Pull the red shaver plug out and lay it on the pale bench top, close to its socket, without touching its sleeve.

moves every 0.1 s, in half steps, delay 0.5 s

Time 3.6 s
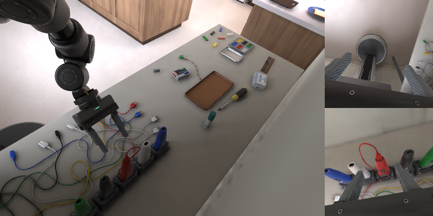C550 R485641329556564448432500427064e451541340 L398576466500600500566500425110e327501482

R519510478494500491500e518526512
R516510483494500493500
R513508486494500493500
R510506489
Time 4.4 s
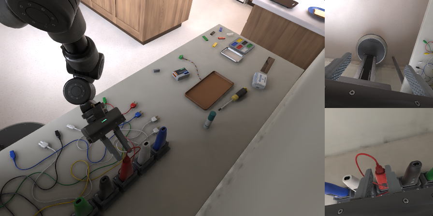C550 R492645322562554443432500427026e457548347 L398576466500600500566500425110e327501482

R500498500500500500484
hold
R500500500
hold
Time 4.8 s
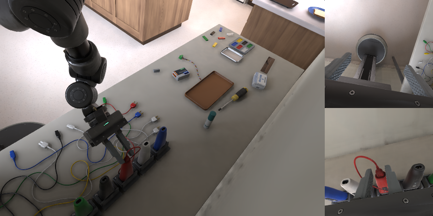C550 R494646320562553442432500427026e457549346 L398576466500600500566500425110e327501482

hold
hold
R501498502500500500496
R500494500
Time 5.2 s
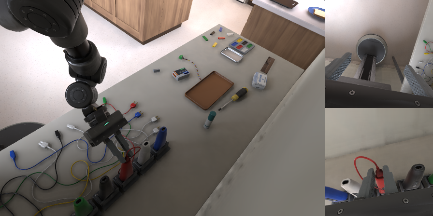C550 R494646320562553442432500427014e457549346 L398576466500600500566500425110e327501482

R500490500
R500484500
R501480502
R501478502
R501480502
R500488500
